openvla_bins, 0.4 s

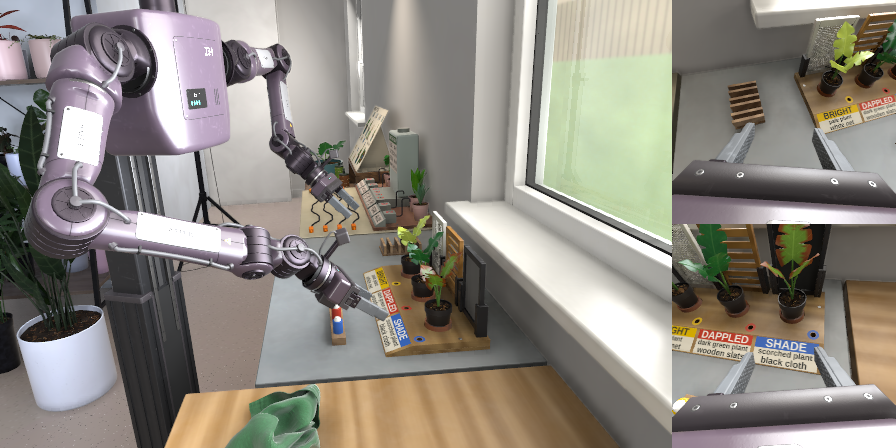R 74 162 942, 78 49 39, 29 27 -92, 78. L 43 -42 1360, 73 69 -1, -29 30 -91, 76. Base. Camera 522, -5 -95 -30

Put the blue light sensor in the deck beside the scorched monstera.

65 132 136 125 146 144 181 128 128 128 128 128 128 176 128 128 128
